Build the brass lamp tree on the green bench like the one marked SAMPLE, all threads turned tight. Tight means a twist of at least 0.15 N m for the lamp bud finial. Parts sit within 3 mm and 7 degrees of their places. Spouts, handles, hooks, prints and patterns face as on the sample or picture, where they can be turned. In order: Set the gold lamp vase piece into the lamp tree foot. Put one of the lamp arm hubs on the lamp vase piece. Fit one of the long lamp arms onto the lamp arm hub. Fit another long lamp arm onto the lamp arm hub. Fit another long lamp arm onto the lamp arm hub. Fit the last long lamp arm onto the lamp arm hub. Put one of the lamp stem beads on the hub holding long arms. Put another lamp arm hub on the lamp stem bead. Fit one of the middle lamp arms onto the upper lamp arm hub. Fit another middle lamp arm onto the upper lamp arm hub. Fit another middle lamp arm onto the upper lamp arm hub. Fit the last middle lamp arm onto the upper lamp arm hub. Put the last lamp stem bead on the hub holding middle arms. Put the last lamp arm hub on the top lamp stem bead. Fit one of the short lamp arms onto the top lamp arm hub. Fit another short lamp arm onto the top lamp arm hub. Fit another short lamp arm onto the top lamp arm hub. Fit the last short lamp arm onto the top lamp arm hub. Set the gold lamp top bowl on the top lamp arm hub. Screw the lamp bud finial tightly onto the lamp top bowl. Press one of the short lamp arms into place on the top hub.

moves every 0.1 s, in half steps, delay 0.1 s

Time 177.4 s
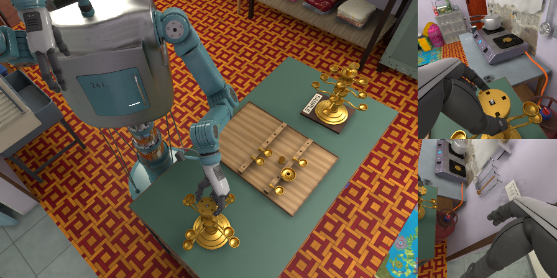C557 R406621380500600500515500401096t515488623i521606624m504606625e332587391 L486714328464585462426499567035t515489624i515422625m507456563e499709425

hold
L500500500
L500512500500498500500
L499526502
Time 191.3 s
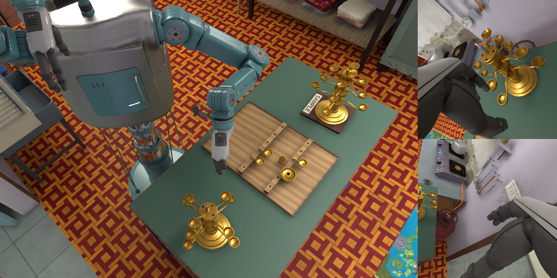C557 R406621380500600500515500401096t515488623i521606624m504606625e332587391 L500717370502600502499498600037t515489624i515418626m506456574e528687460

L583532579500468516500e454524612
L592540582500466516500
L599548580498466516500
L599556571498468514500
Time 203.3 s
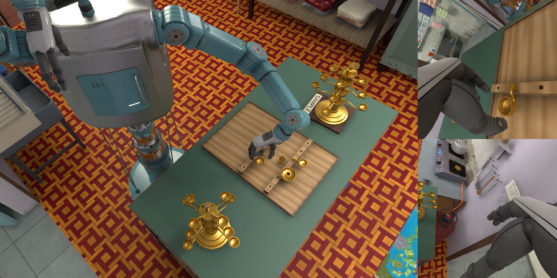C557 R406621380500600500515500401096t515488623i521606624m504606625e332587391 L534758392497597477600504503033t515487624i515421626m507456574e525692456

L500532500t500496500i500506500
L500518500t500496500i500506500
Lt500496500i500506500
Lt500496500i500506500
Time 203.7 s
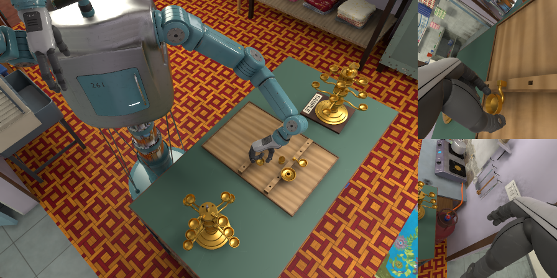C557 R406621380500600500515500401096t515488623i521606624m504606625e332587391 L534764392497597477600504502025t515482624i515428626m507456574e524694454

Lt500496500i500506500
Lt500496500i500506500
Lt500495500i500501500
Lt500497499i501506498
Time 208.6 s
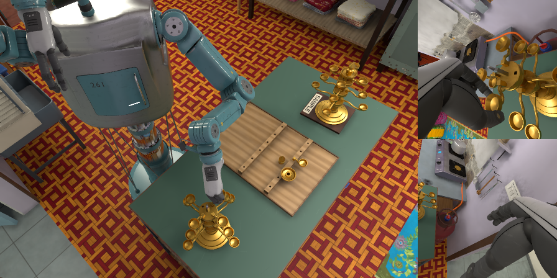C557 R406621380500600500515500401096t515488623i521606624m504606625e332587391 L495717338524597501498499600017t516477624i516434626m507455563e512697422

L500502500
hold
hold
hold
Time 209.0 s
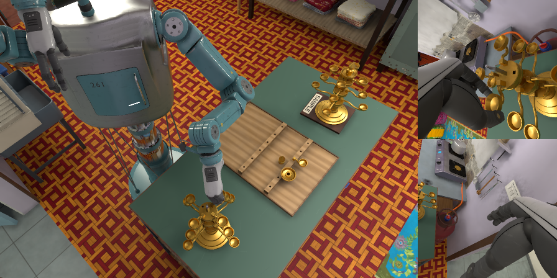C557 R406621380500600500515500401096t515488623i521606624m504606625e332587391 L495718338524597501498499600017t516477624i516434626m507455563e512697422

hold
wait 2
Lt502483496i502517495
Lt501492499i501508498
Lt500501500i500499500
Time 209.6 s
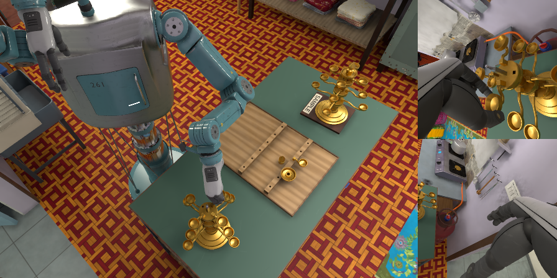C557 R406621380500600500515500401096t515488623i521606624m504606625e332587391 L495718338524597501498499600018t516478625i516434626m507455563e512697422

hold
Lt500501500i500498500
Lt500502500i500498500
Lt500504500i501497500
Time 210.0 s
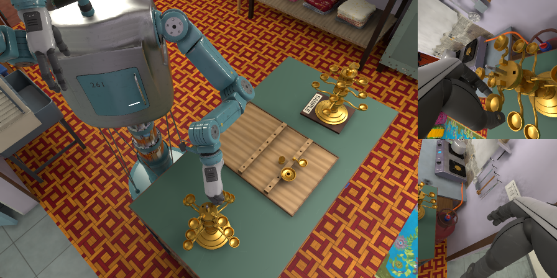C557 R406621380500600500515500401096t515488623i521606624m504606625e332587391 L495718338524597501498499600021t516480625i516431626m507455563e512697422

Lt499509500i500490500m500501505
Lt499510500i499487500m500500506
Lt499506499i499490499m500500506
Lm499500506
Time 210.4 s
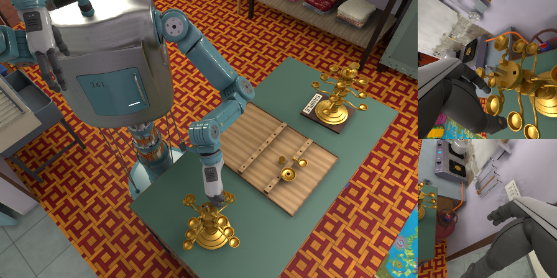C557 R406621380500600500515500401096t515488623i521606624m504606625e332587391 L495718338524597501498499600036t515489625i515419626m507455569e512697422

hold
Lm500501504
L499492502
L498480501
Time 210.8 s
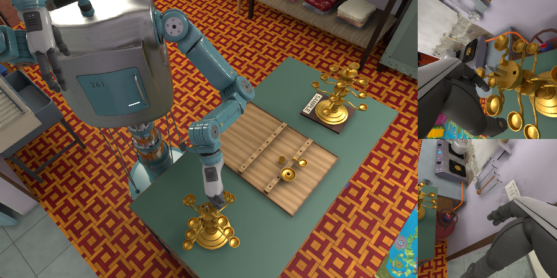C557 R406621380500600500515500401096t515488623i521606624m504606625e332587391 L495717338524597501498499600037t515489624i515418625m506456574e512697422

L512478509500496500500
L532484521500492500500
L555496535502484499500
L573504546502478499500
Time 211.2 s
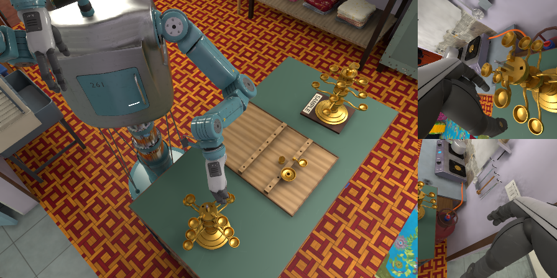C557 R406621380500600500515500401096t515488623i521606624m504606625e332587391 L501714342524597503492499600037t515489624i515418625m507457574e515695425

L585514553501470498500
L593522555501464498500
L596526558502458499500
L596530558502454499500
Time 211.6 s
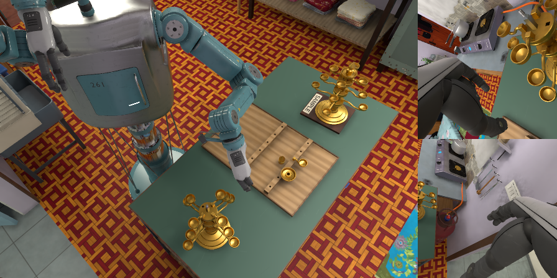C557 R406621380500600500515500401096t515488623i521606624m504606625e332587391 L520718354523597510467498594037t515489624i515418625m507457574e522694438

L596534558502452499500
L596536558502452499500
L596538558502450499500
L595542556502450499500
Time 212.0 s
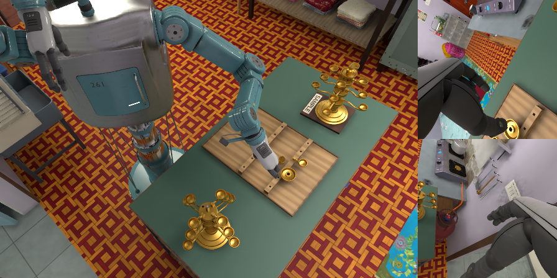C557 R406621380500600500515500401096t515488623i521606624m504606625e332587391 L540725366518597519436497577037t515489624i515418625m507457574e524693447

L593546555502450499500
L593548555502450499500
L589552554502454499500
L584556551502458499500e499502502
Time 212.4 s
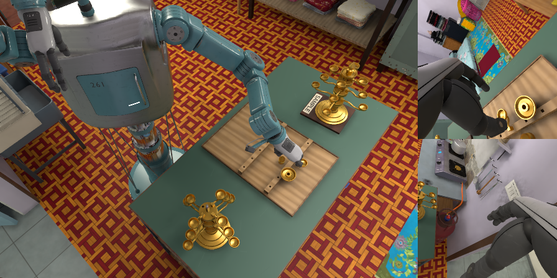C557 R406621380500600500515500401096t515488623i521606624m504606625e332587391 L559735378510596525413496550037t515489624i515418625m507457574e523694451

L573560544502466499500
L563560537502472499500
L549558527501478498500
L534554519500482500500
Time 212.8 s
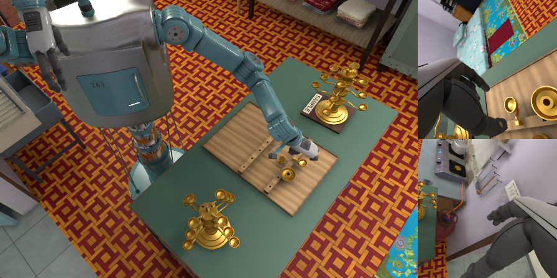C557 R406621380500600500515500401096t515488623i521606624m504606625e332587391 L573748386504596528405496529037t515489624i515418625m507457574e522696449

L520546511500488500500
L509538506501492498500
L504524501501496498500
hold
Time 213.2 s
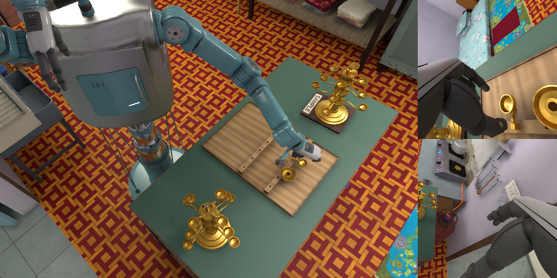C557 R406621380500600500515500401096t515488623i521606624m504606625e332587391 L576756388503596529403496523037t515489624i515418625m507457574e520698446

hold
hold
L500520500498498501500t500496500i500504500
L502540501t500494500i500505500
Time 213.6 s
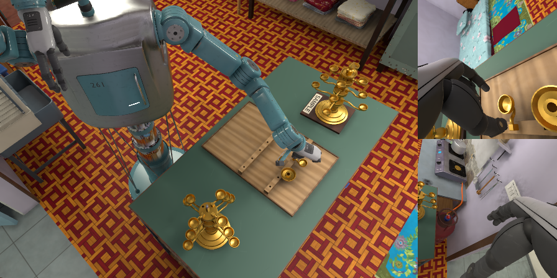C557 R406621380500600500515500401096t515488623i521606624m504606625e332587391 L576757388502596528403496522036t515489624i515419625m507457574e520698445

L500542500i500505500
L500528500t500495500i500505500
L500516500i500504500
Lt500497500i500504500
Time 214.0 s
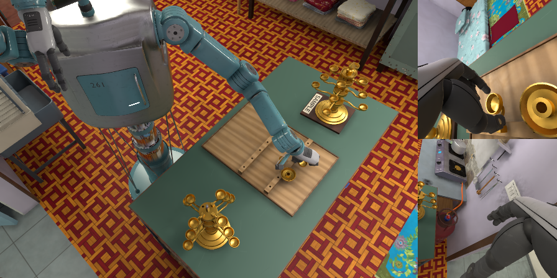C557 R406621380500600500515500401096t515488623i521606624m504606625e332587391 L576764388502596528403495522026t515482624i515425625m507457574e518700444

Lt500497500i500504500
Lt500497500i500504500
Lt500497500i500504500
Lt500497500i500504500
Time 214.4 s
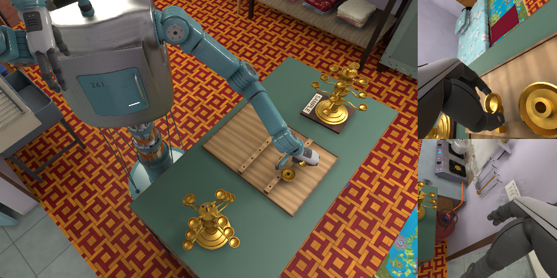C557 R406621380500600500515500401096t515488623i521606624m504606625e332587391 L576764388502596528403496522020t515478624i516430625m507457574e518700444

Lt500497500i500504500
Lt500497500i500499500
Lt500500501
Lt500495499i500507498m500500499
Lt501488498i502514497m500500497
Lt501483495i502519495
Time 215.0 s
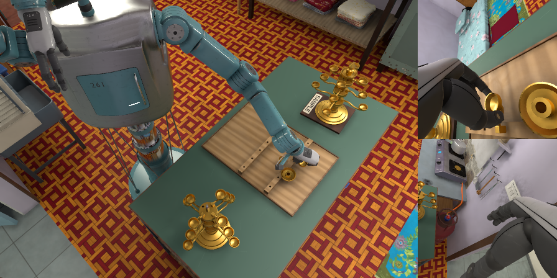C557 R406621380500600500515500401096t515488623i521606624m504606625e332587391 L576764388502596528403496522016t515476624i516433625m507456572e518700444

Lt501483496m500500497
L500488500t501482495i502517495m500500497
L500470500t501483496m500500497
L499450498500506500500m500500497
L494436492500516500500m500500497
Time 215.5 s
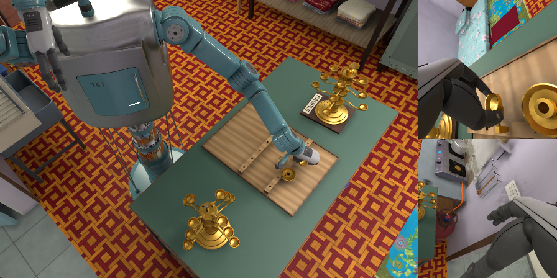C557 R406621380500600500515500401096t515488623i521606624m504606625e332587391 L576760388502596528403496522016t515476624i516433625m507456569e519699446

L488426484500528500500
L478420472500538500500m500500497
L465416458500550500500e528464526
L454418447500558500500e528462520
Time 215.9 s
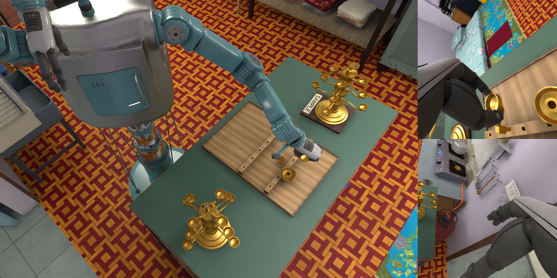C557 R406621380500600500515500401096t515488623i521606624m504606625e332587391 L573744383509596526410496544016t515476624i516433625m507456565e524693452

L445426442500564500500m500499498e523464514
L439434441498568501500
L437442442498570501500
L434448444498572501500
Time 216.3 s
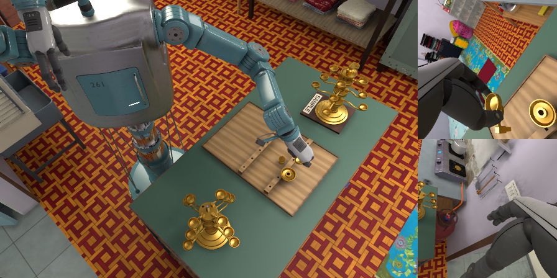C557 R406621380500600500515500401096t515488623i521606624m504606625e332587391 L561729371520596519440497580016t515476624i516433625m507455563e529686454

L432452445498574501500
L431456449498574501500
L428460450498574501500
L428462452499574502500
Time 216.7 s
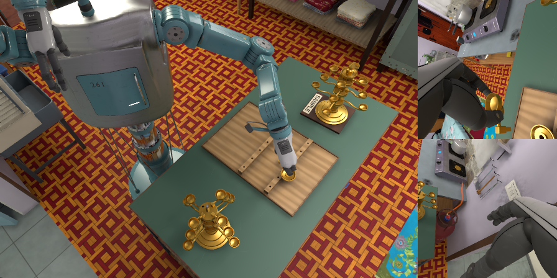C557 R406621380500600500515500401096t515488623i521606624m504606625e332587391 L547720360527596505489498599016t515476624i516433625m507455563e532680452

L427464456499574502500
L424466458497576503500
L422470459497576503500
L419470462499574504500
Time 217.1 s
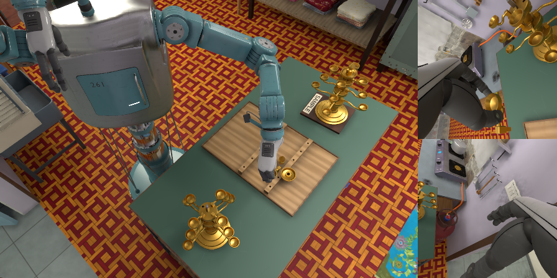C557 R406621380500600500515500401096t515488623i521606624m504606625e332587391 L531712351525596490542498591016t515476624i516433625m507455563e532679444

L416472466499574502500
L413474467499574502500
L411476471499572502500
L406478471499572502500
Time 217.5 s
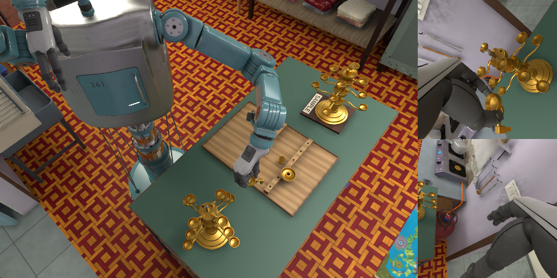C557 R406621380500600500515500401096t515488623i521606624m504606625e332587391 L513707343515597479583499556016t515476624i516433625m507455563e528681429

L401484476499568502500
L398488480499564502500
L403494485500558500500
L409502491500550500500
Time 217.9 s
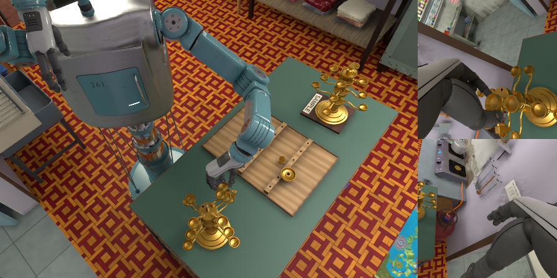C557 R406621380500600500515500401096t515488623i521606624m504606625e332587391 L491704338502597474599501511016t515476624i516433625m507455563e519681413

L422514496501540502500
L438526500501530502500
L459534500500522500500
L479536501500514500500
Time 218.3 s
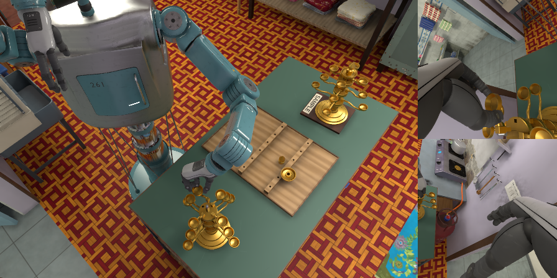C557 R406621380500600500515500401096t515488623i521606624m504606625e332587391 L476707338495597475599501483016t515476624i516433625m507455563e512683407

L494526500
hold
L500502500
hold
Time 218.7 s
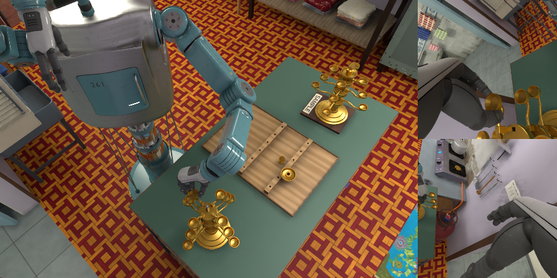C557 R406621380500600500515500401096t515488623i521606624m504606625e332587391 L474712338494597476598501479016t515476624i516433625m507455563e511685407

hold
L499502502
L499506504499498498500
L499508504497496497500
L499510502
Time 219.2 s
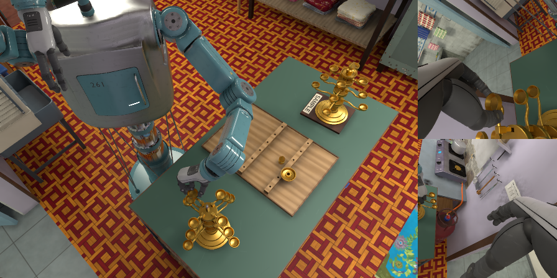C557 R406621380500600500515500401096t515488623i521606624m504606625e332587391 L474713338495597475598500481016t515476624i516433625m507455563e512685408

L502512501
L501512498
L500512500
L500512500
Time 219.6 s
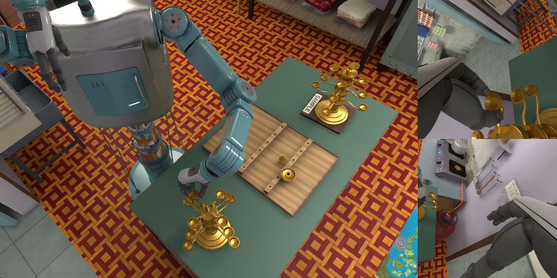C557 R406621380500600500515500401096t515488623i521606624m504606625e332587391 L474716338495597474598500481016t515476624i516433625m507455563e512686409

L500510500
L500510500
L500508500
hold
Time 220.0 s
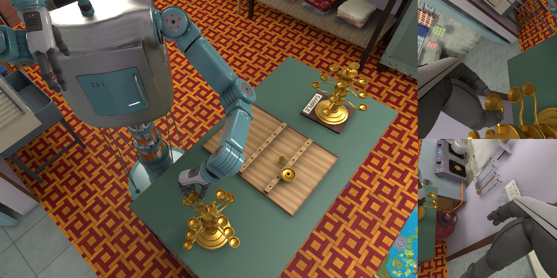C557 R406621380500600500515500401096t515488623i521606624m504606625e332587391 L474718338495597474598500481016t515476624i516433625m507455563e511687409

hold
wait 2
L500500500t501490498i501509498
Lt500499500i500501500
Lt500501500i500499500
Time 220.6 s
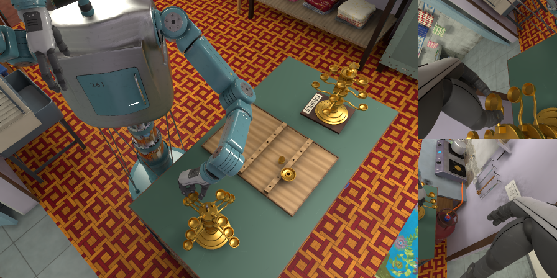C557 R406621380500600500515500401096t515488623i521606624m504606625e332587391 L474718338495597474598500481017t515476624i515432625m507455563e511687409

Lt500502500i500499500
Lt500502500i500498500
Lt500502500i500498500
Lt500507500i500491500m500501504
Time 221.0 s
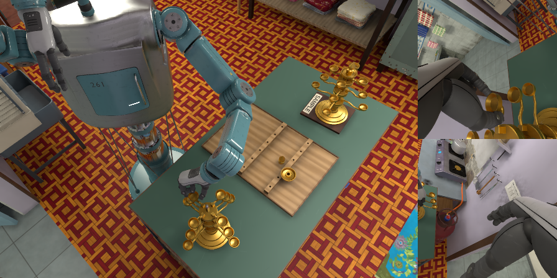C557 R406621380500600500515500401096t515488623i521606624m504606625e332587391 L474718338495597474598500481021t515479624i515429625m507455563e511687409

Lt500512500i500487500m500501506
Lt500516500i500483500m500500506
Lt500517500i500483500m500500506
Lm500500505
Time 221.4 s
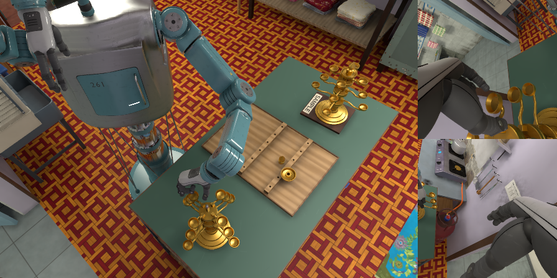C557 R406621380500600500515500401096t515488623i521606624m504606625e332587391 L474718338495597474598500481046t515495625i515411626m507456570e511687409

Lm499500504
hold
hold
L499494502m500500501
L501482502
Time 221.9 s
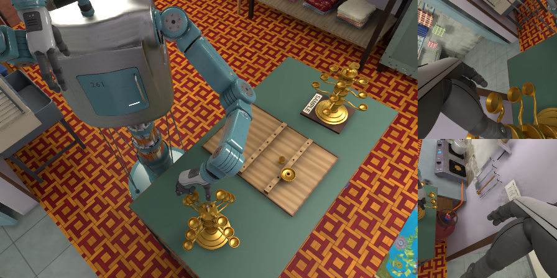C557 R406621380500600500515500401096t515488623i521606624m504606625e332587391 L474718338495597474598500481055t515501624i515406625m506456574e512687409

L509470506502496501500
L521462514504486499500
L539464525506476500500
L564478533508466500500
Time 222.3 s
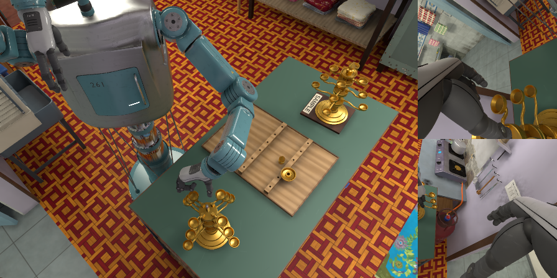C557 R406621380500600500515500401096t515488623i521606624m504606625e332587391 L477711340497597476599500488055t515501624i515406625m506456574e515685412

L581496540510458501500
L592510543514448502500
L596520544516440502500
L595526541517434505500
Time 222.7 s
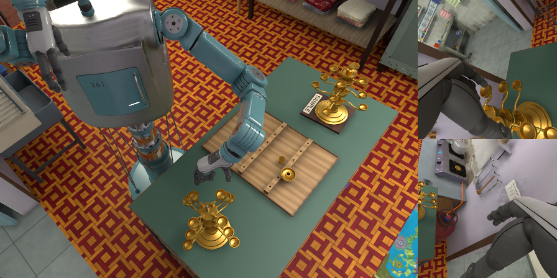C557 R406621380500600500515500401096t515488623i521606624m504606625e332587391 L495711349503599485598500521055t515501624i515406625m506456574e525683427

L593532539516432508500
L591534538514432510500
L589538538514430510500
L586540537513430512500
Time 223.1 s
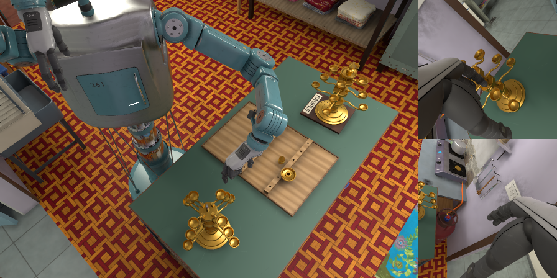C557 R406621380500600500515500401096t515488623i521606624m504606625e332587391 L514718358502600497576500565055t515501624i515406625m506456574e531680444

L586542535511430513500
L586544535509430515500
L586548537506430516500
L585554539504430517500
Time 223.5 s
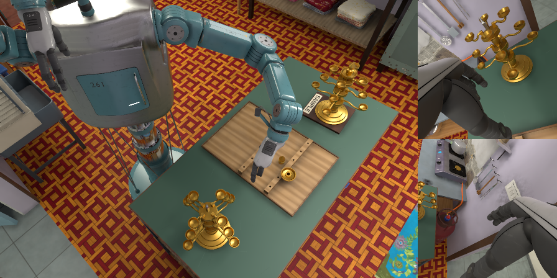C557 R406621380500600500515500401096t515488623i521606624m504606625e332587391 L532727365490599503534500594055t515501624i515406625m506456574e533678456

L583560538502432517500
L581564538500436516500
L576566534498440514500
L567570530499448512500
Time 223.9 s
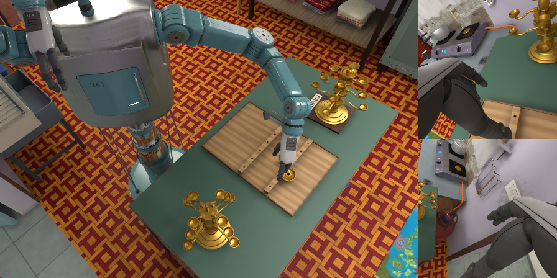C557 R406621380500600500515500401096t515488623i521606624m504606625e332587391 L549739373477597496486501599055t515501624i515406625m506456574e530682464

L554568524498458508500
L539564518498468506500
L526556513499476504500
L515544506498484501500
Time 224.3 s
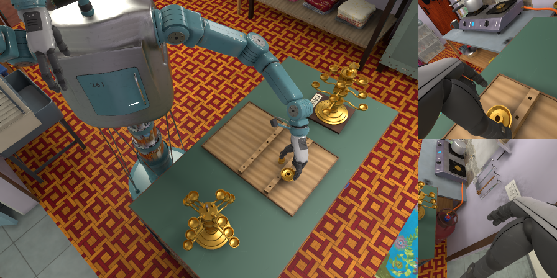C557 R406621380500600500515500401096t515488623i521606624m504606625e332587391 L559753377473595488458500591055t515501624i515406625m506456574e526689463

L505530503498490501500
L499516502
L500504500
hold
